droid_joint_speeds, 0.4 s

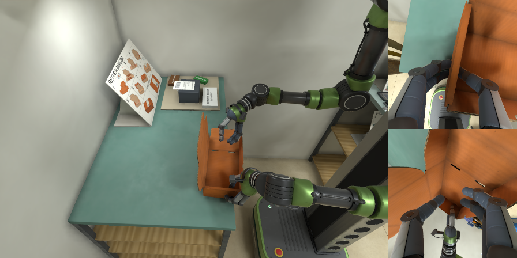R joints 8 -15 104 75 -46 122, 494 -112 945, 36 58 -73, -79 -23 -57, 32, tips 0 -24 146, 12 27 147, -12 23 147. L joints -6 -13 105 43 -63 79, 489 112 890, 49 -2 -87, 5 -100 5, 4, tips 0 11 142, 12 -9 144, -12 -11 143. Torso joints 739. Base. Camera 590 497 1646, 5 -69 -73, -100 -5 -2

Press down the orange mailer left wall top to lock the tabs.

[-0.36, 0.02, 0.03, -0.05, -0.03, -0.45, 0.76, 0.000, -0.007, 0.001, 0.000, -0.021, 0.002, 0.000, 0.007, 0.002, 0.00, 0.00, 0.00, 0.00, 0.00, 0.00, 1.00, 0.000, 0.000, 0.000, 0.000, 0.000, 0.000, 0.000, 0.000, 0.000, 0.000, 0.000, 0.000, 0.000]
